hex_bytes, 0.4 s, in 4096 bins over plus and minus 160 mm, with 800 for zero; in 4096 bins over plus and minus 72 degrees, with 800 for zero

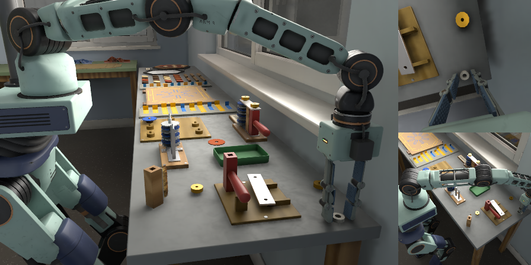R 280 367 577, 1 100 0, 99 -1 16, 36. Base. Camera 384, 0 33 95, 100 1 0

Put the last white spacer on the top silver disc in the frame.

800802807800800800DDF800800800
